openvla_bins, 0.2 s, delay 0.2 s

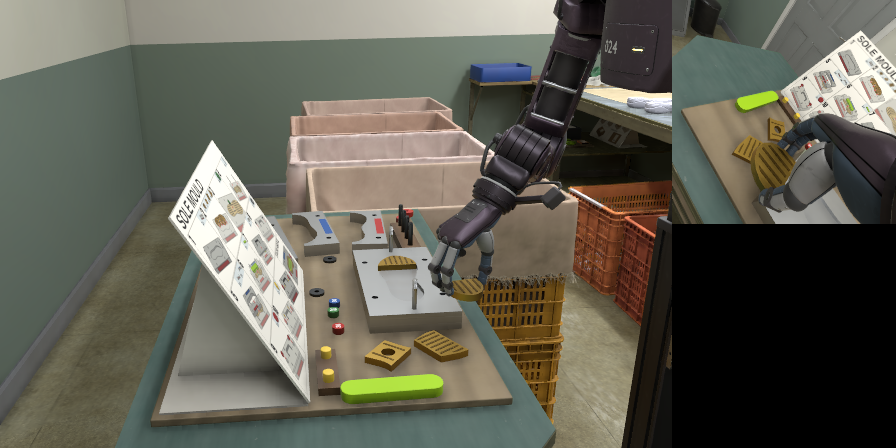R 183 83 889, 2 94 33, -91 15 -39, 48, tips 12 8 105, 20 68 105, 5 68 105, -8 35 47, -19 35 43. Base. Camera 483, -2 -94 -34

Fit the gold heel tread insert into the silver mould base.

112 121 153 127 134 130 103 128 128 128 128 128 128 128 128 128 128 128 128 128 128 128 128 128 128
